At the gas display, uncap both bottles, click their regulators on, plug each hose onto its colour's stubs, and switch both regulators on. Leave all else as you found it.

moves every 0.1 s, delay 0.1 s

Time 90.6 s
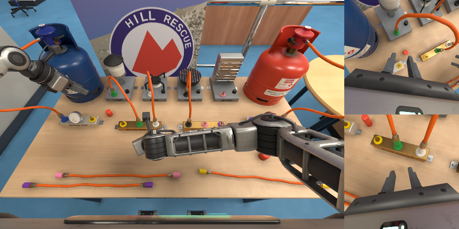C554 R475634316471585544582499557035e562575292 L410604350527591530574500433031e376539266 E500554

R517506483483480486500e505477517 L491514457484515516500
R517506482483481484500 L490514456485515517500
R517505479483482483500 L489515455486516518500
R518503479485482482500 L489516454486516519500e498498496
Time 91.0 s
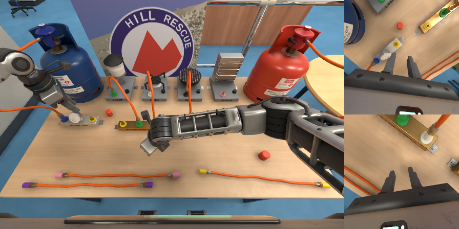C554 R482636309480596518565499576035e563568297 L406609334510599508559500419031e376538264 E500554

R519501480486482481503 L490515454487516520503e499498498
R520497480487482480500 L490514456489515520500e499498498
R522494480489482480500 L489514456491515520500e499502496
R522492480490482479500 L489515455492515521500
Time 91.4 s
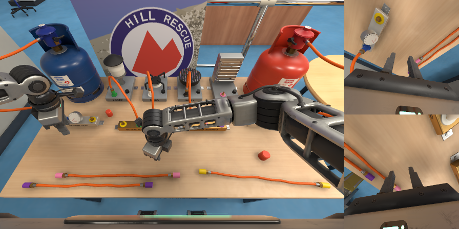C554 R490635300506600496542501591038e557563301 L401615315481598492539500408034e375537263 E500554

R521490478492483478500 L489516454492516522500
R519486475494483477500 L489516454494516523500
R518486473495483477500 L490516454495516523500
R516491475497483477500 L491519458497515523500
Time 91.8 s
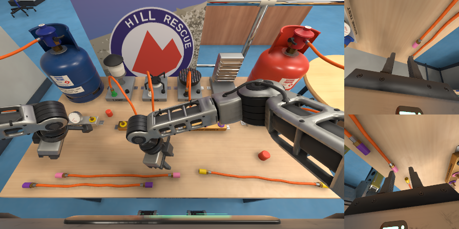C554 R499630290539592492518501598038e548560302 L397622295448585491516500401034e375540261 E500554

R513498478499485480500 L491523465498514521500
R507508486500490486500 L495524479499510514500
R503515495500495493500 L498520492500505507500
R501512500500498497500 L500512500e506507508
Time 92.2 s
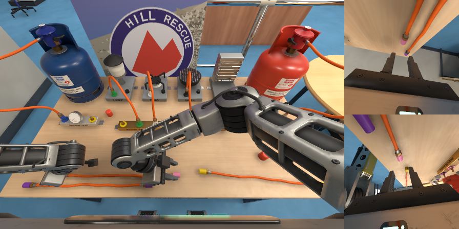C554 R503631283562579500499501600038e536562299 L394631283427569501499499400034e378550264 E500554

R500505500 L500504501
L500500501500500500500
hold
R500502500 L500502500
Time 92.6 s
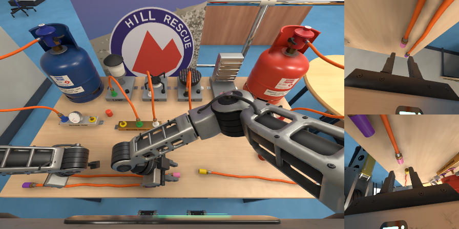C554 R503633283563578500498501600038e534563297 L394633283426568501498500400034e380551266 E500554

R499512500500501500500 L500512500
R499522500500502500500 L500522500
R499524500 L499524501
R500521500 L500520500
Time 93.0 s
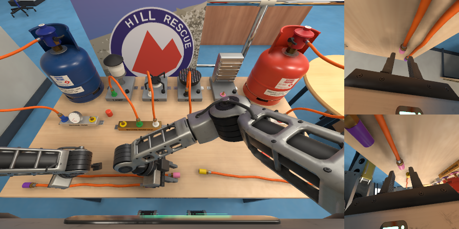C554 R503640283563578499500501600038e532567295 L394640283426568501498499400034e382555267 E500554

R500513499 L500513500
R500507500500500501488 L500508500500500500492
R500504501
R500502500500500500473 L500502500500500500472
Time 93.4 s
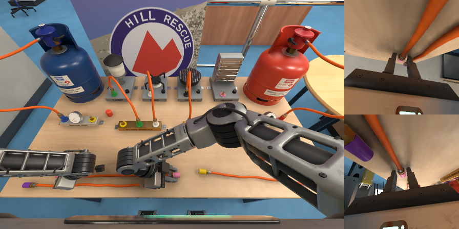C554 R503644283562578499500501600026e532568293 L393644283426567501498499400026e384557268 E500554

L500501500
hold
L500500500
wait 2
R500491503499502502500e505491508 L500490504500498497500
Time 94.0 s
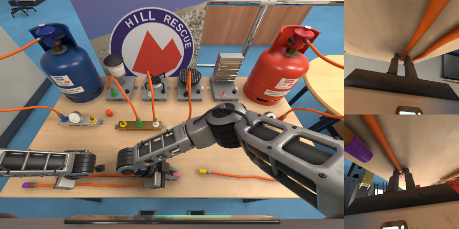C554 R503644283563578500500500600017e532568293 L393644283426568501498500400017e384557268 E500554

R500479509499503505500 L500479509500496495500
R500467516500505507500 L501468515500493493500
R501460519500506508500 L504462519500491492500
R502458523501508509500e527468521 L514462521501489490500
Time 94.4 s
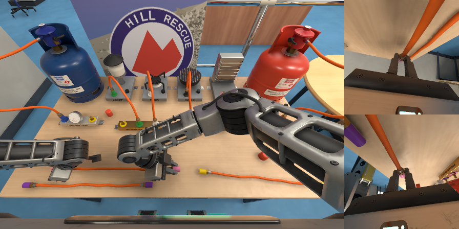C554 R503634288556583496505501600017e537563298 L394634288432573496506499400017e380551266 E500554

R504460526502509511500e529462521 L526467521502487488500
R506466526502510512500e533468516 L539476520503485486500e505492514
R508472526502510512500 L548484519504484485500
R509478526502510511500 L554490518504485486500
